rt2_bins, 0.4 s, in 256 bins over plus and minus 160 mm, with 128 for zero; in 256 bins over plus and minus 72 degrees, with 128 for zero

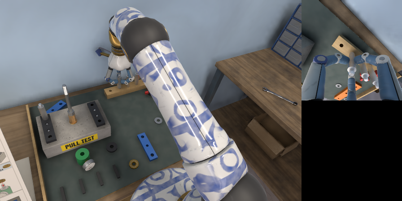R 652 -24 854, -1 1 -100, 18 -98 -1, 13, tips 0 -14 132, 13 7 132, -13 7 132. Base. Camera 42 229 1453, 56 -40 -73, -47 -88 11

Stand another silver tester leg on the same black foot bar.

0 126 133 192 128 128 128 255 128 128 128 128 128 128 128 128 128 128 128 128
